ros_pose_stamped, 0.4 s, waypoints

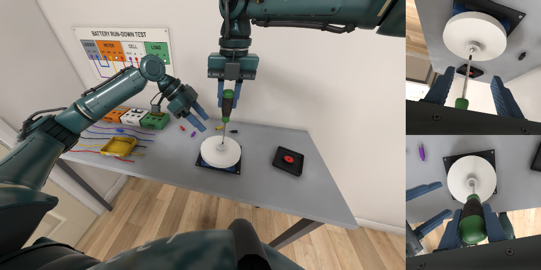R 471 40 1061, 0 0 -100, 9 -100 0, 29. L 471 110 982, 6 -65 -76, 100 8 1, 56. Base. Camera 111 21 1242, 74 19 -65, 25 -97 0
right_pose: {position: {x: 0.4711, y: 0.0399, z: 1.0609}, orientation: {x: 0.999, y: 0.043, z: -0.002, w: 0.002}}
right_gripper: {position: 0.0289}
left_pose: {position: {x: 0.4709, y: 0.1102, z: 0.9821}, orientation: {x: 0.637, y: 0.688, z: -0.231, w: 0.260}}
left_gripper: {position: 0.0557}
base: {forward: 0.0000, left: 0.0000, turn_left: 0.000}

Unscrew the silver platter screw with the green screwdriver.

right_pose: {position: {x: 0.4716, y: 0.0428, z: 1.0616}, orientation: {x: 0.899, y: -0.438, z: -0.003, w: 0.002}}
right_gripper: {position: 0.0000}
left_pose: {position: {x: 0.4707, y: 0.1103, z: 0.9823}, orientation: {x: 0.637, y: 0.688, z: -0.231, w: 0.260}}
base: {forward: -0.0001, left: 0.0000, turn_left: 0.000}
